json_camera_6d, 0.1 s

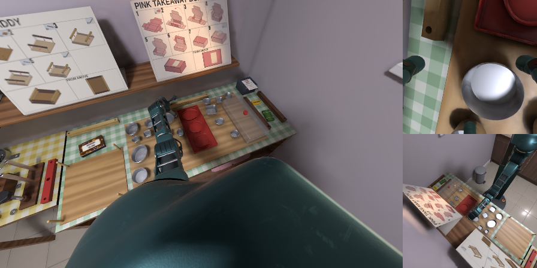R -238 -143 909, -4 20 98, 10 98 -19, 124, tips 0 -70 152, 61 36 152, -61 35 152. Base. Head -42 59. Camera 772, 0 -52 -85
{"arm": {"position": [-0.238, -0.143, 0.909], "rotation": [0.995, -0.087, 0.057, 0.096, 0.976, -0.193], "gripper": 0.124, "thumb": [0.000, -0.070, 0.152], "index": [0.061, 0.036, 0.152], "middle": [-0.061, 0.035, 0.152]}, "base": [0.000, 0.000, 0.000], "head": [-0.741, 1.025]}

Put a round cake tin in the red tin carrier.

{"arm": {"position": [-0.238, -0.137, 0.920], "rotation": [0.995, -0.087, 0.057, 0.096, 0.977, -0.191], "gripper": 0.102, "thumb": [0.000, -0.059, 0.152], "index": [0.051, 0.029, 0.152], "middle": [-0.050, 0.029, 0.152]}, "base": [0.000, 0.000, 0.000], "head": [-0.741, 1.025]}
